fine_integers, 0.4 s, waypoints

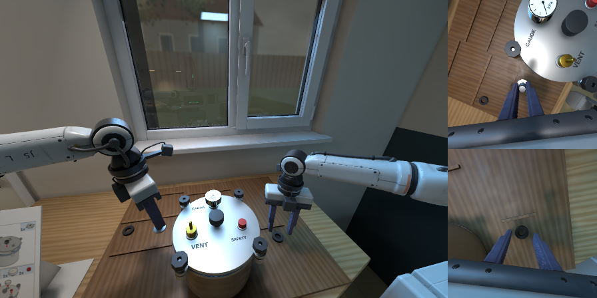R 504 -229 56, 0 0 -100, -26 -97 0, 52. L 472 150 166, 9 -11 -99, -79 -62 -1, 17. Base. Camera 162 -7 516, 91 -7 -41, -8 -100 0
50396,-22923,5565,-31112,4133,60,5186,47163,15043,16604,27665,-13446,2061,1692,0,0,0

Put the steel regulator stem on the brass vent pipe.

50381,-22937,5584,-31109,4132,55,5186,43110,9565,23652,30323,-6854,2132,0,1,9,1
